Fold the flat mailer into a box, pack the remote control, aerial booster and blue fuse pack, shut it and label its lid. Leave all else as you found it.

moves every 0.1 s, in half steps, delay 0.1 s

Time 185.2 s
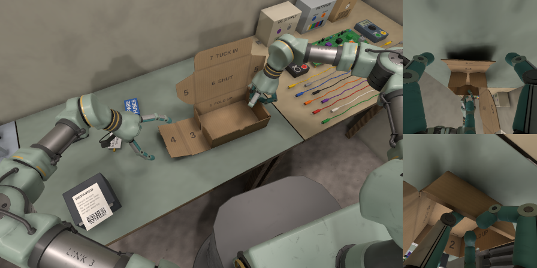C558 R550675395477597489545501411010t500500647i517510609m484510608e624606368 L460664354551583523425530559133t500574646i565463647m436463646e419598273

L504498499
hold
Rt500500499
hold
Ri506503511 Lt500499501
Lt500488505i494503503m505503503
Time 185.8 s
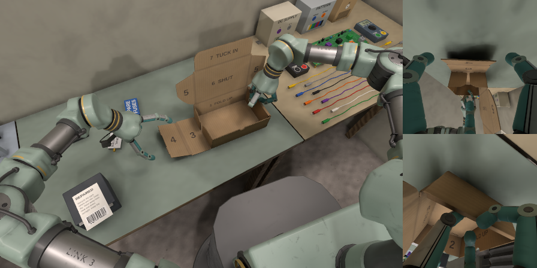C558 R550675395477597489546501411010t500500646i517510609m484510608e624606368 L461664354551583523425530559133t500574646i565463647m436463646e419598273

Lt500459509i474513508m521512509
Ri505503511 Lt500432504i463517510m540524509
Lt500416487i456521506m544526506
Ri505503510 Lt500429474i471514502m531518501
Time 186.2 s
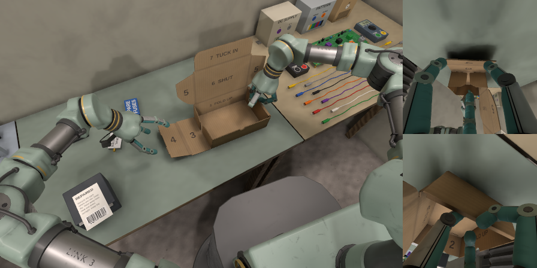C558 R550675395477597489546501411009t500500646i517510609m484510608e624606368 L461664354551583523425530559043t500510653i534477657m467481656e419598273

Lt500461480i484508500m513508500
Lt500487491i493504499m506504499
Rt500500501 Lt500501500i494504497m505503497
Lt500510506i492507485m508504485
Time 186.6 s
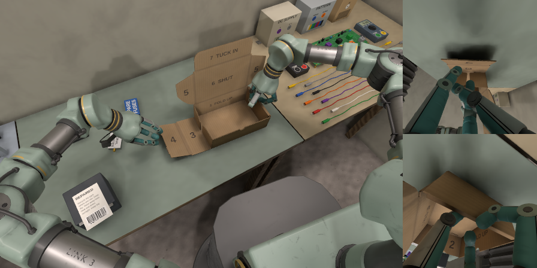C558 R550675395477597489546501411009t500500646i517509609m484510608e624606368 L461664354551583523425530559033t500471634i517485656m481490656e419598273

Lt500523513i497506467m505502467
Lt500524511i502503458m497498459
Lt500516506i508497467m493495468
hold
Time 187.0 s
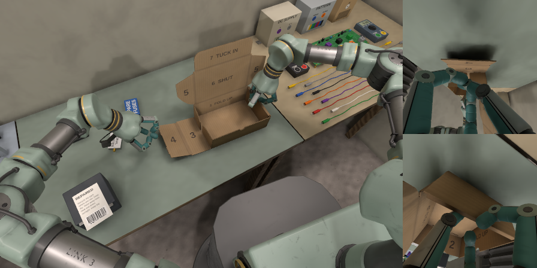C558 R550675395477597489546501411009t500500647i517510609m484510608e624606368 L461664354551583523425530559009t500492644i513493616m486493616e419598273

Rt500501499 Lt500508503m497497496
Li502499498m498499497
L502500500t500503501m499500498
L502512502t500501500
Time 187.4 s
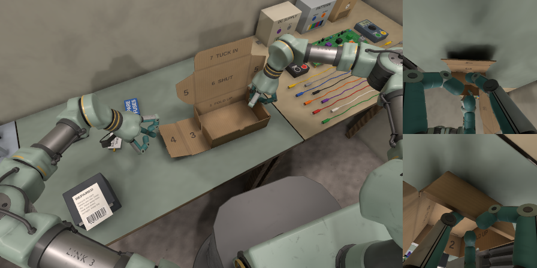C558 R550675395477597489546501411009t500500647i517510609m484510608e624606368 L461664354551583523425530559010t500500647i516491609m483490610e419598273

L504530501
Ri505503509 L507552503
L507568503
L507570503
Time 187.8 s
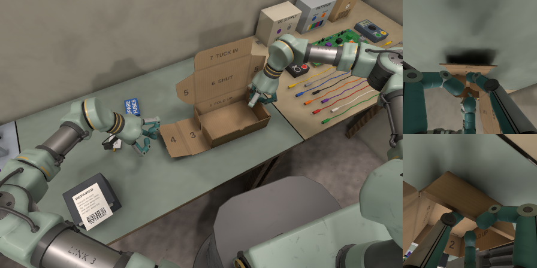C558 R550675395477597489546501411009t500500647i517510608m484510608e624606368 L461670354551583523425530559009t500500647i517491609m483491608e419601274

L507562503
L509550502
L511540504
Rt500499500 L518530508
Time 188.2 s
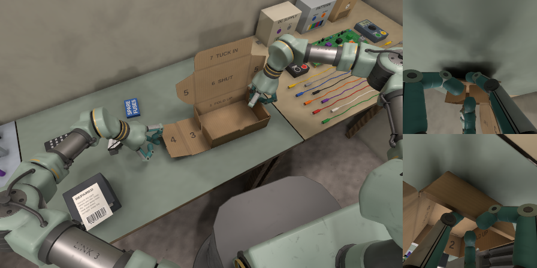C558 R550675395477597489546501411010t500500647i517510608m484510608e624606368 L462678355551583523425530559009t500500647i517491609m483491608e419605276

L525520511e512504528
L529512512e512500528
L531506512
L527500512
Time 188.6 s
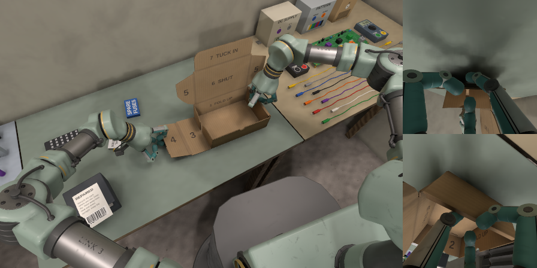C558 R550675395477597489546501411009t500500646i517510608m484510608e624606368 L466682357551583523425530559009t500500647i517491609m483491608e421607280

L525500511
hold
hold
hold
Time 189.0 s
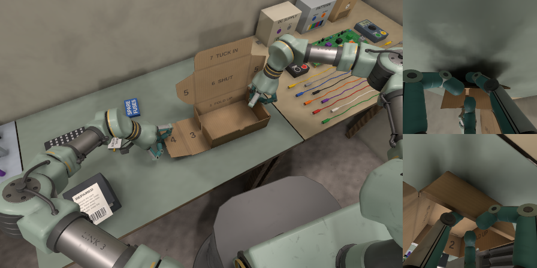C558 R550675395477597489546501411009t500500646i517510608m484510608e624606368 L469683358551583523425530559009t500500647i517491609m483491608e422607281

Ri504503510
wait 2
L506492501502502500500
L509486502
L511478504503504497500
Rt500499501 L511472504505504497500
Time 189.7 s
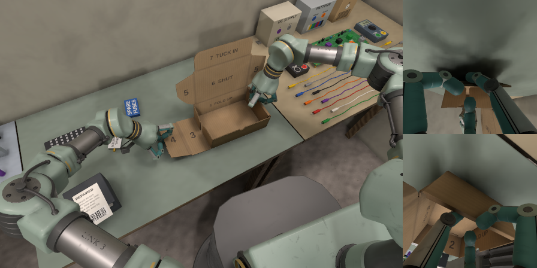C558 R550675395477597489546501411009t500500646i517510608m484510608e624606368 L470681358552582523426530560009t500500647i517491609m483491608e422606282

L513462505507506494500
L518450506511508493500
L525436511516514490500
L532428513524518487500
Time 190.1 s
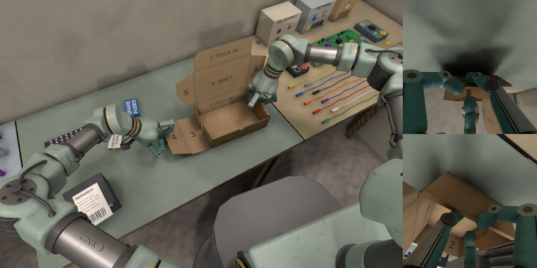C558 R550675395477597489546501411009t500500647i517510608m484510608e624606368 L472675359555579525429529564009t500500647i517491609m483491608e421605280

L536430515531524483500
L538438516534526480500
L540448516539526481500
Rt500501500 L541454518541526481500
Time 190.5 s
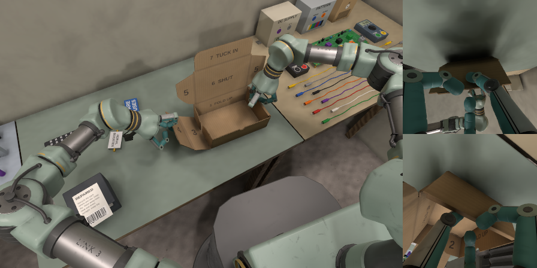C558 R550675395477597489546501411009t500500647i517510608m484510608e624606368 L477665362564571529439524576010t500500647i517491609m483491608e421606279

L538462516538522485500
L538470516534520486500
L538480516531518491500
L543492517527518494500
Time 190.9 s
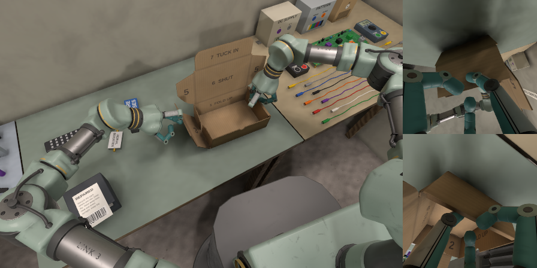C558 R550675395477597489546501411009t500500647i517510608m484510608e624606368 L484659365574557534452511587010t500500647i517491609m483491608e420613278

Rt500500499 L548504520524516499500
L552516523519514504500
L559526526514510507500
L566530528508506508500
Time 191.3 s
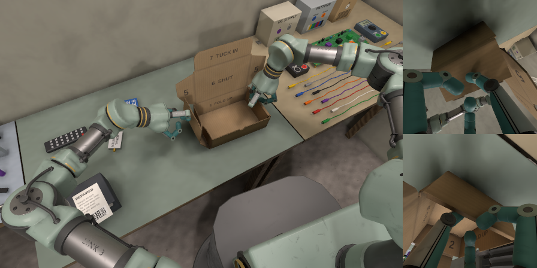C558 R550675395477597489546501411010t500501646i517510608m484510608e624606368 L491660368577554534459500591010t500499646i517491609m483491608e422617283

L570528530502504510500
L568520528500502508500
L559510526497500507500
Rt500499501 L548506520
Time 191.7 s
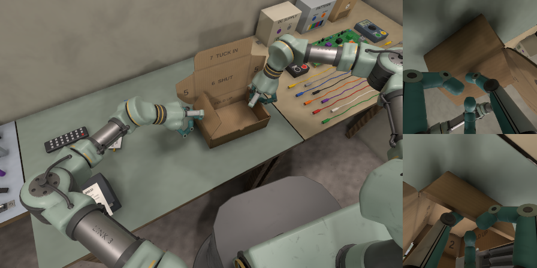C558 R550675395477597489546501411010t500501646i516510608m484510608e624606368 L500664372575556534461497592011t500498645i517491609m483491608e426617289

L544504515497500505500
Ri504502510 L540508514497500507500t500505503
L531510512496500511500t500506504
L520512508493500514500t500507504
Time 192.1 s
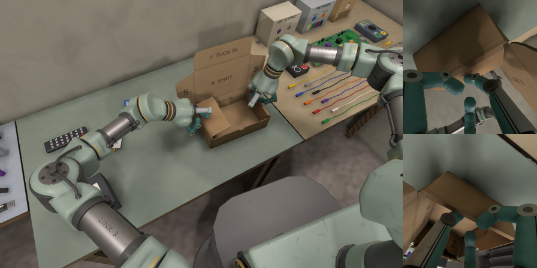C558 R550675395477597489546501411009t500500647i517510608m484510608e624606368 L506665375574559533461497592012t500496644i517491609m483491608e429615294

L511512506492500518500t500507504e525458531
L507512503491500523500t500506504e528448533
L507514503486500530500t500506503e538438541
L507514503484498536500
